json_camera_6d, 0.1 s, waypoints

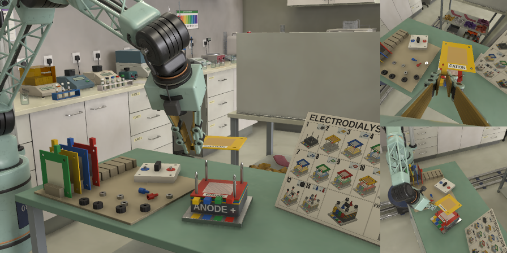R 5 45 1177, 18 67 72, 96 4 -28, 16. Base. Camera 1397, -3 -97 -23
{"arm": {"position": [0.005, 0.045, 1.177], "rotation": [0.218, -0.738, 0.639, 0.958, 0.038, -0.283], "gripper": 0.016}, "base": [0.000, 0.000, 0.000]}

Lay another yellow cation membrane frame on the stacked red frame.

{"arm": {"position": [0.007, 0.077, 1.184], "rotation": [0.217, -0.740, 0.637, 0.958, 0.036, -0.284], "gripper": 0.012}, "base": [0.000, 0.000, 0.000]}
